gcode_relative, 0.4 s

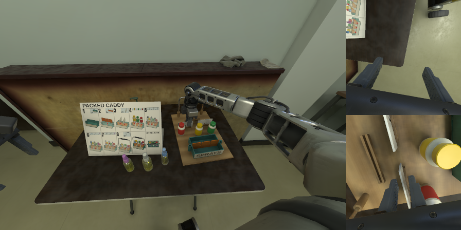R 541 -269 54, 0 0 -100, -99 16 0, 21. L 370 301 241, 0 0 -100, -94 33 0, 75. Base. Head -19 41. Camera 120 -27 528, 71 -25 -66, -33 -95 0

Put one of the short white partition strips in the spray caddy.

T1 G91 G1 X0.0 Y0.0 Z0.0 A0.0 B0.0 C0.0 S0.0
